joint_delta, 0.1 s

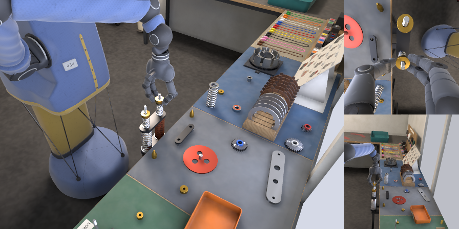R joints 137 22 -115 113 -68 37 1, 642 -22 143, 0 0 -100, -100 3 0, 26, tips 0 -24 176, 15 24 178, -15 24 178. Torso joints 459. Base. Camera 1088 -664 782, -38 63 -68, 84 54 3

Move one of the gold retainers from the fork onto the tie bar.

R520498507482481530481485t500512496i500491497m500492498 B500500500
